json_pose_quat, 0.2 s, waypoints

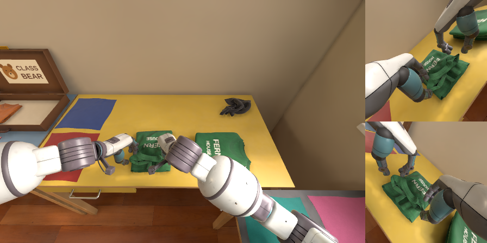R 542 67 822, 7 3 -100, 93 37 7, 32, tips 22 31 153, 29 84 154, 6 84 155. L 540 235 821, 6 -3 -100, -93 37 -7, 32, tips 22 -32 153, 30 -84 155, 6 -84 154. Base. Head 0 48. Camera 203 0 1422, 67 0 -74, 0 -100 0
{"right": {"position": [0.542, 0.067, 0.822], "rotation": [0.019, 0.561, 0.827, 0.032], "gripper": 0.032, "thumb": [0.022, 0.031, 0.153], "index": [0.029, 0.084, 0.154], "middle": [0.006, 0.084, 0.155]}, "left": {"position": [0.540, 0.235, 0.821], "rotation": [0.019, -0.560, 0.827, -0.029], "gripper": 0.032, "thumb": [0.022, -0.032, 0.153], "index": [0.030, -0.084, 0.155], "middle": [0.006, -0.084, 0.154]}, "base": [0.000, 0.000, 0.000], "head": [0.002, 0.837]}

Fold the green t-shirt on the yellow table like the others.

{"right": {"position": [0.555, 0.070, 0.827], "rotation": [0.013, 0.562, 0.827, 0.018], "gripper": 0.025, "thumb": [0.022, 0.036, 0.153], "index": [0.029, 0.080, 0.154], "middle": [0.006, 0.079, 0.155]}, "left": {"position": [0.552, 0.232, 0.825], "rotation": [0.011, -0.561, 0.828, -0.018], "gripper": 0.023, "thumb": [0.022, -0.037, 0.153], "index": [0.030, -0.078, 0.155], "middle": [0.006, -0.079, 0.154]}, "head": [0.004, 0.837]}
